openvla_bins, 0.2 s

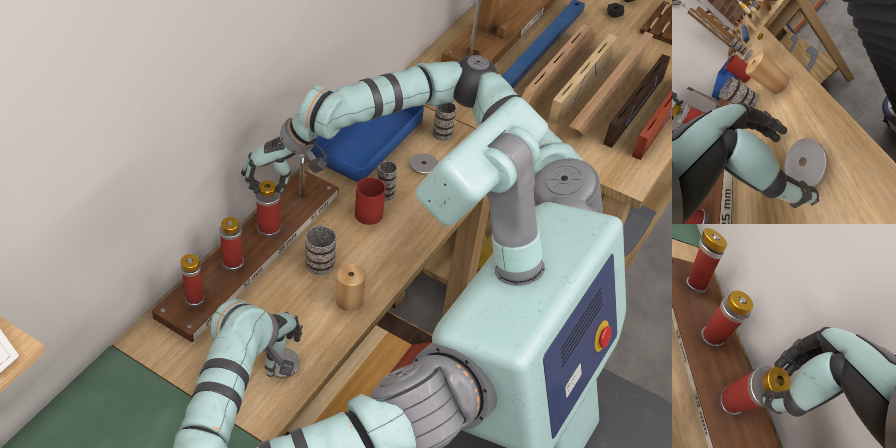R -124 -67 1739, -3 68 73, -100 -9 4, 29, tips 12 19 104, 18 60 105, 3 61 105. L -89 216 1607, -3 68 73, -46 65 -61, 69, tips 12 1 104, 18 -80 106, 3 -80 106. Base. Camera 1350, 3 -69 -72

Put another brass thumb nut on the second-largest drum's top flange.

128 128 128 127 129 129 103 128 126 128 128 130 128 128 130 128 128 128 128 128 128 128 218 128 128 128 128 128 128 128 128 128 128 128 128
